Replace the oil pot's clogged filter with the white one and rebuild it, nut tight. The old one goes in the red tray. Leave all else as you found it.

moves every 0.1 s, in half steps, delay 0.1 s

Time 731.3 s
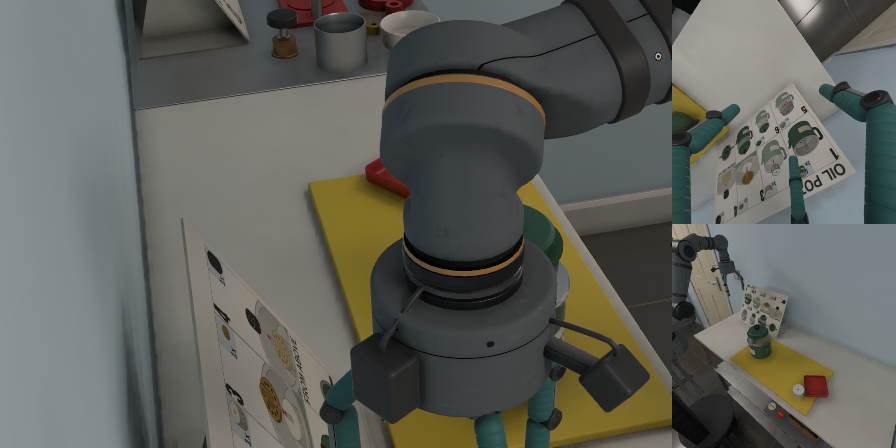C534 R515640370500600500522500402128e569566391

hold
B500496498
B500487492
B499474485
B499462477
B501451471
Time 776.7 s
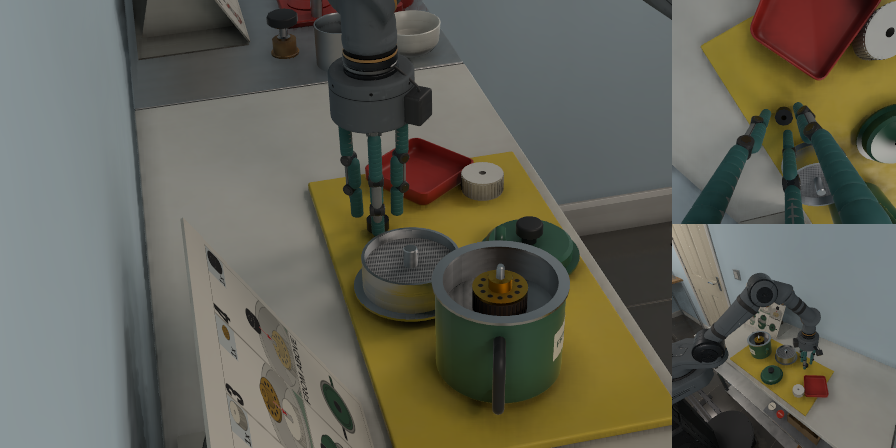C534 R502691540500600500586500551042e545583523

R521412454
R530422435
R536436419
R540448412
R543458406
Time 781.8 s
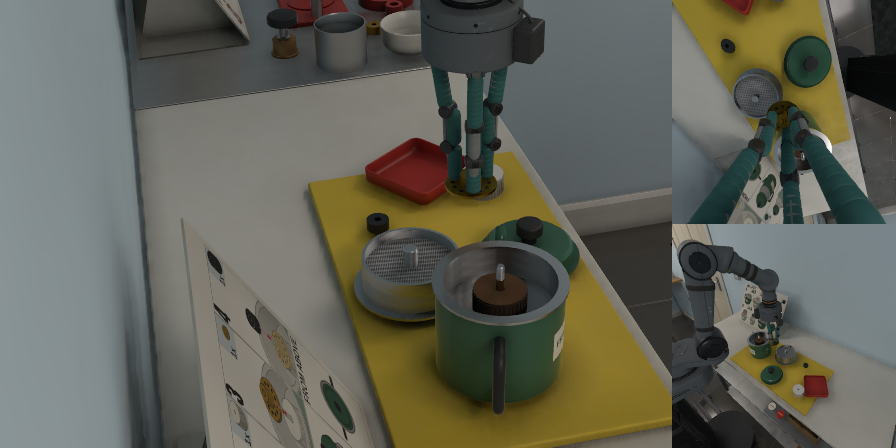C534 R528661510501600499586500551022e576559504

R485562590
R488572581
R487582570
R490588558
R493588537
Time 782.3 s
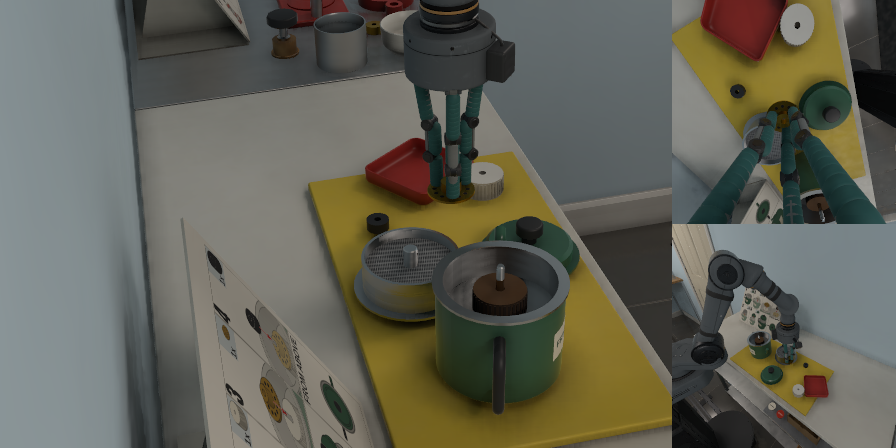C534 R524680532501600499586500551022e562568519

R497580521
R499558507
R500536500
R500516497
hold
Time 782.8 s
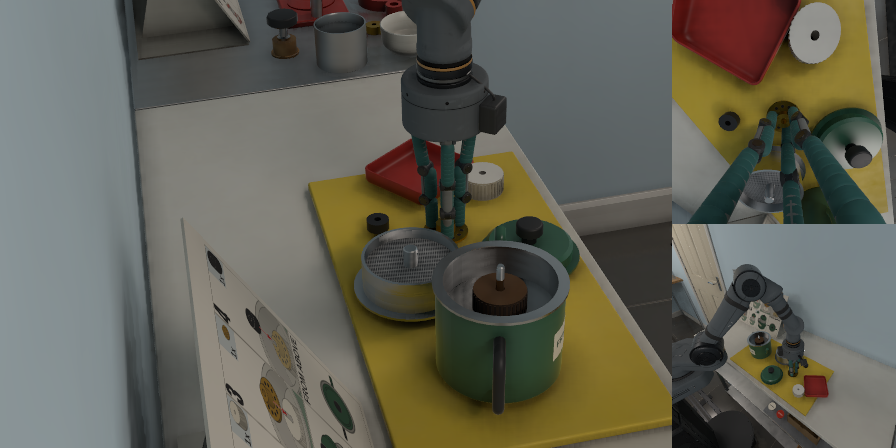C534 R523696537500600500586500551022e555575523

hold
R500506497500500500516
hold
R499504499
hold
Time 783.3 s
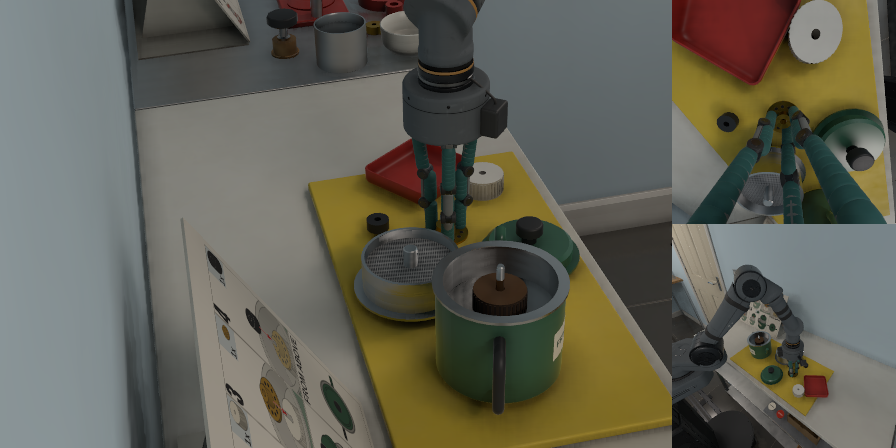C534 R523696537500600500586500551027e555575523

hold
hold
hold
hold
R500488500
R501468499
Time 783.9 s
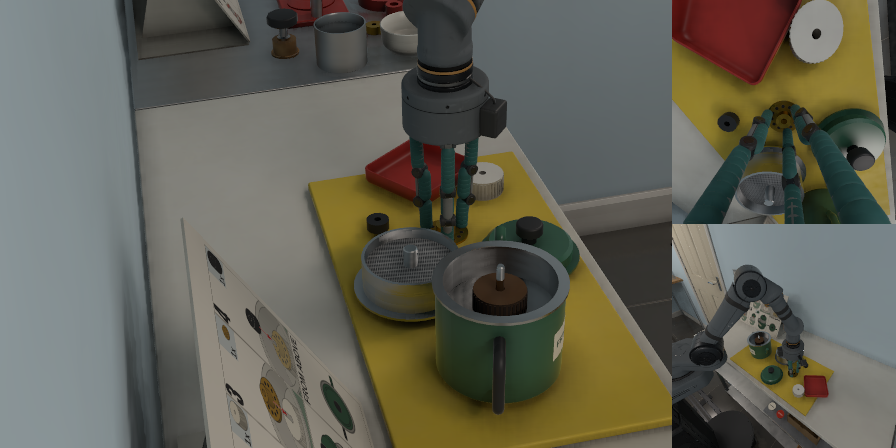C534 R523696537500600500586500551037e555574523

R501438496
R501416490500500500530
R503406476
R505408459
R508416439
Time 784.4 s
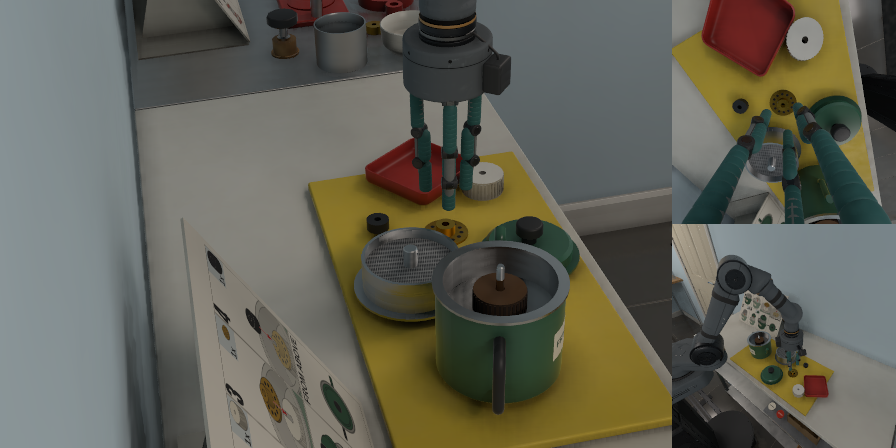C534 R524677533499600500586501551048e568564515

R510428425
R512446410
R515460402
R516474397
R517484393
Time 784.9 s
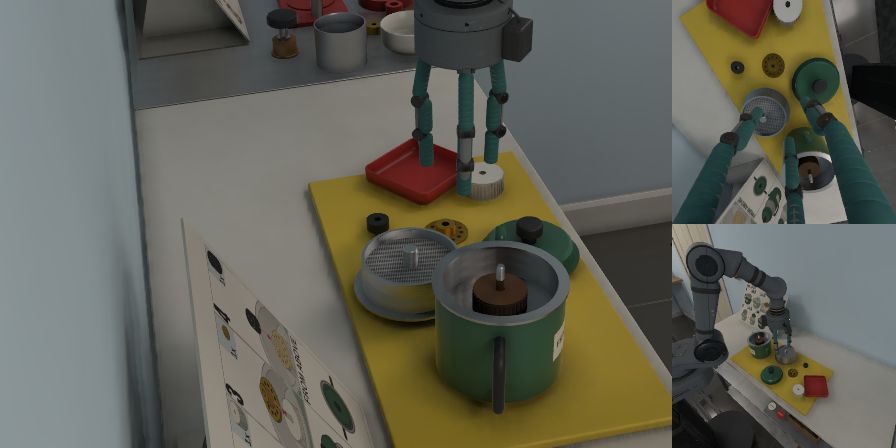C534 R527661512499600500586501551068e579558501

R517494393
R517500393
R516504397
R515506405
R511506429
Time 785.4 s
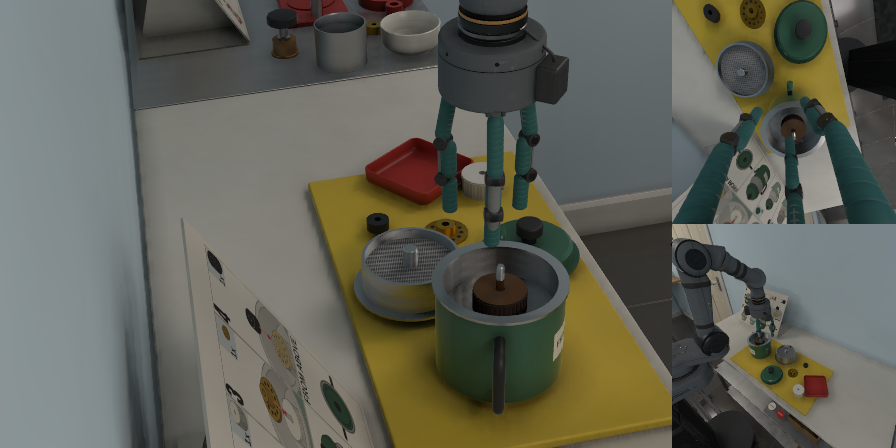C534 R532660484499600501586500551068e582557489

R507504454
R503502479
hold
hold
hold
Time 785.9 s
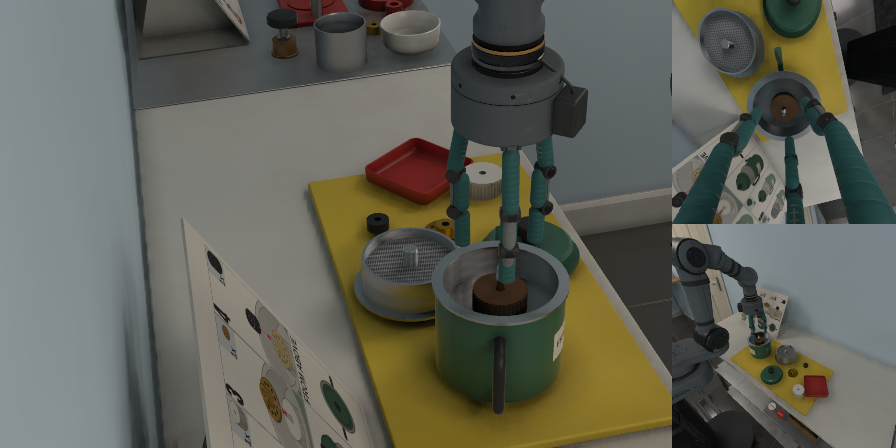C534 R533661475500600500586500551068e582557487

R499514501
R499532501
R500548500
R500554500
R500550500
